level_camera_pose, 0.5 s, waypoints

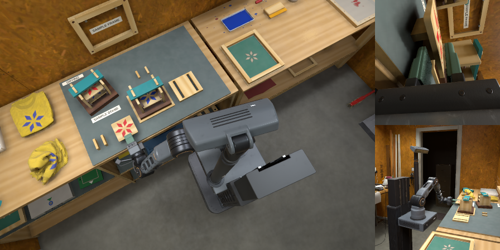R -340 1121 339, -49 -1 87, 0 -100 -1, 24. Base. Camera 1168, -3 94 34, 100 3 0
R415780335451499587500400499024 B500500500

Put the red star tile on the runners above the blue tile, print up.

R414781337451500587500400499000
